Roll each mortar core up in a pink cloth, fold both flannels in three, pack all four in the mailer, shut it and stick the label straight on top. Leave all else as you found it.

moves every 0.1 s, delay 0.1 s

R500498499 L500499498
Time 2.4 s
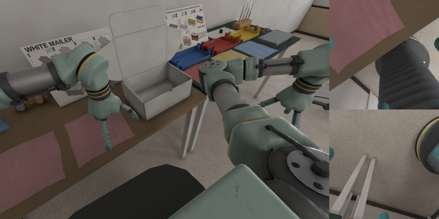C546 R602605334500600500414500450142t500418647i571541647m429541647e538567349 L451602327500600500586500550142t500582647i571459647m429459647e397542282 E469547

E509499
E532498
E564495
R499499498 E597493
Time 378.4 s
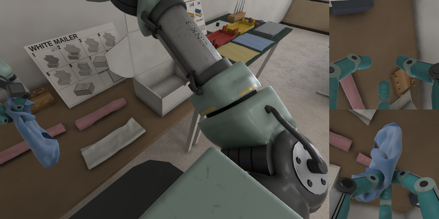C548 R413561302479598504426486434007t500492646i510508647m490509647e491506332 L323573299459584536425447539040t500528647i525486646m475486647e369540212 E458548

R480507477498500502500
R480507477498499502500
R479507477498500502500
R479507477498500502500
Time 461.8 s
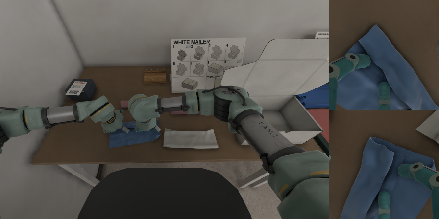C550 R478648349500596529501529404083t500414645i527515646m474515646e547577323 L442648347499596529499471596083t500587646i527485647m473485646e383575297 E500550

R501490503483500501500 L501490502483500500500
R500493502485500501500 L501492502485500500500
R500495502489500501500 L501495502488500500500
R500496501493500500500 L501496500
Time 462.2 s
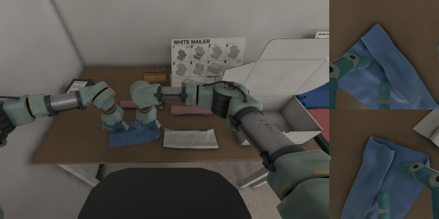C550 R478645350500600509500509400083t500414645i527515646m474515646e545574324 L442645348500600510499490600083t500587646i527485647m473485646e387571302 E500550

hold
hold
hold
hold
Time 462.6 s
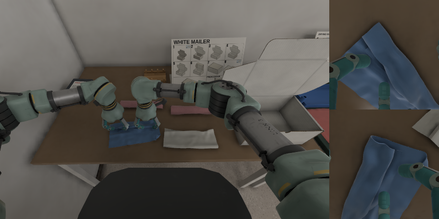C550 R478644350500600503501503400083t500414645i527515646m474515646e543574323 L442644348500600504499496600083t500587646i527485647m473485646e388570303 E500550

Lt500500499
Lt500495502
Lt500477508
Lt500477507
Lt500476506
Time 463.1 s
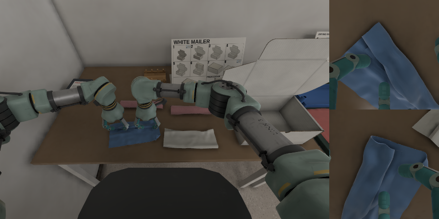C550 R478644350500600503501503400083t500414645i527515646m474515646e543574323 L442644348500600504499496600077t500579649i527485647m473485646e388570303 E500550

Lt500476503
Lt500476501
Lt500476499
Lt500476497
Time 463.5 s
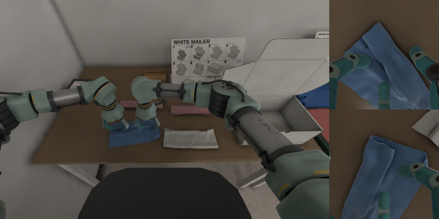C550 R478644350500600503501503400083t500414645i527515646m474515646e543574324 L442644348500600504499496600055t500546655i527485647m473485646e388570303 E500550

Lt500477495
Lt500478493
hold
hold
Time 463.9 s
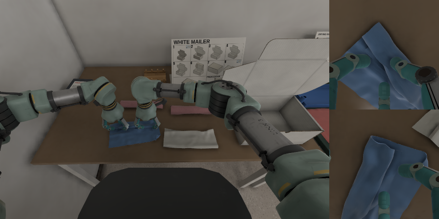C550 R478644350500600503501503400083t500414645i527515646m474515646e543574324 L442644348500600504499496600035t500516650i527485647m473485646e388570303 E500550

Rt500505500 Lt500497499
Rt500521507
Rt500523507
Rt500524505
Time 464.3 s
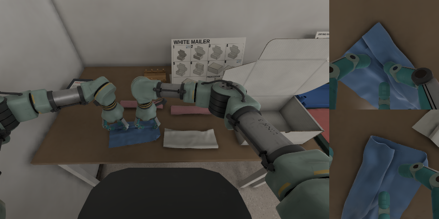C550 R478644350500600503501503400077t500421648i527515646m474515646e543574324 L442644348500600504499496600030t500508647i527485647m473485646e388570303 E500550

Rt500524502
Rt500524500
Rt500524498
Rt500521497
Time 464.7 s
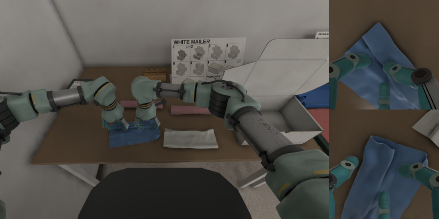C550 R478644350500600503501503400056t500454653i527515646m474515646e543574324 L442644348500600504499496600030t500508647i527485647m473485646e388570303 E500550

Rt500518497
Rt500515497
Rt500514497
Rt500513497
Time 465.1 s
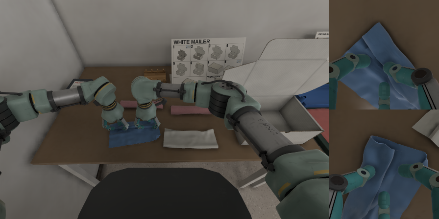C550 R478644350500600503501503400039t500479649i527515646m474515646e543574324 L442644348500600504499496600030t500508647i527485647m473485646e388570303 E500550

hold
hold
hold
hold
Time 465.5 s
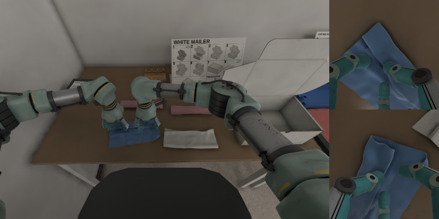C550 R478644350500600503501503400030t500492646i527515646m474515646e543574324 L442644348500600504499496600030t500508647i527485647m473485646e388570303 E500550

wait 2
R501501498 L501501499
R501504497 L501504499
R501508497 L501508499
R501510497 L501510498
R501510497 L501510498
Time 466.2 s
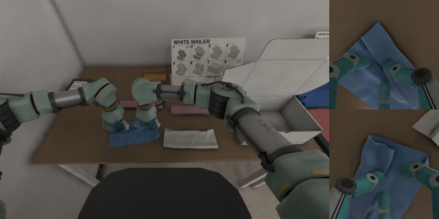C550 R478646349500600503500503400030t500492646i527515646m474515646e543575323 L442646348500600504499496600030t500508647i527485647m473485646e388571303 E500550

R501508497 L500509498
R501506498 L500506499
R501504498 L501505499
R501503499 L501503499
